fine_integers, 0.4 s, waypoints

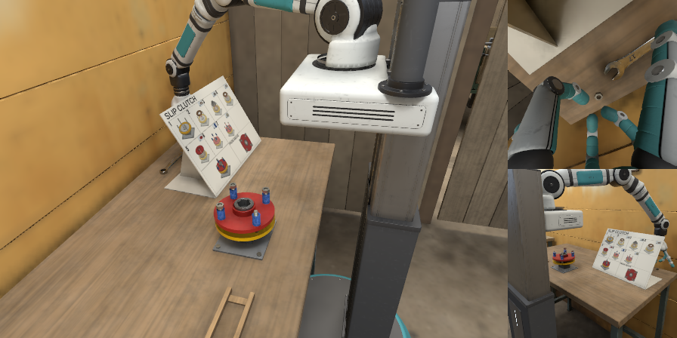R 670 -267 62, 0 0 -100, 100 3 0, 27, tips 0 -21 133, 113 -37 129, 13 17 132, -13 18 133, -112 -37 130. Base. Camera 18 811 591, 28 -81 -51, -95 -30 -4
66953,-26702,6222,-21881,-22496,11,2720,0,-2128,13284,11272,-3686,12910,1276,1730,13244,-1296,1781,13279,-11212,-3654,12958,0,0,0

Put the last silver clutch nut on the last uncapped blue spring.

67058,-26547,5757,-21881,-22496,11,2025,0,-1678,13284,11297,-3699,12954,1026,1380,13244,-1046,1431,13279,-11193,-3676,12935,1,-6,0
